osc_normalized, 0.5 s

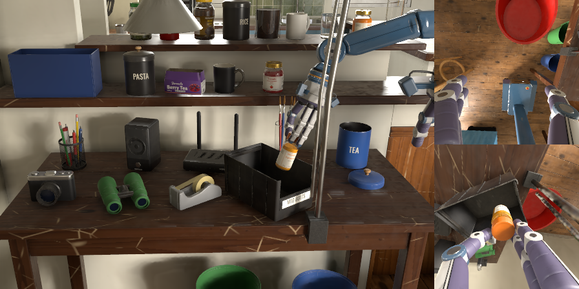R 790 -255 220, 37 14 -92, -29 96 3, 29, tips 0 -31 147, 12 19 157, -12 11 156. L 661 225 360, 0 0 -100, 0 -100 0, 126, tips 0 75 145, 12 -74 147, -12 -74 147. Camera 1039 875 642, -3 -93 -37, -100 3 0

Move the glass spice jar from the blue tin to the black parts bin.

[0.006, -0.002, -0.408, 0.000, 0.000, 0.000, 0.76, 0.000, 0.000, 0.000, 0.000, 0.000, 0.000, 0.000, 0.000, 0.000, 0.000, 0.000, 0.000, 0.000, 0.000, 0.000, -1.00, 0.000, 0.000, 0.000, 0.000, 0.000, 0.000, 0.000, 0.000, 0.000]
